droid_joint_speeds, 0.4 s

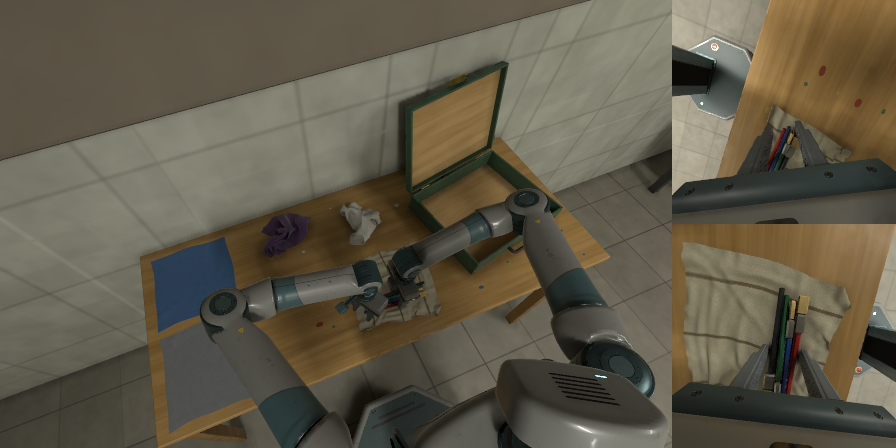R joints 80 27 -107 114 72 -75 3, 491 -82 18, 0 0 -100, -100 4 0, 58. L joints 83 25 -100 121 78 -82 37, 463 61 92, -1 1 -100, 87 50 0, 41. Torso joints 742. Base. Camera 139 231 1168, 52 -16 -84, -36 -93 -4

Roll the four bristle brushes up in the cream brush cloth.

[0.11, 0.10, 0.05, 0.19, 0.09, -0.07, -0.02, 0.58, -0.01, 0.00, -0.02, 0.02, -0.02, 0.01, -0.11, 0.68, 0.000, 0.000, 0.000, 0.000]
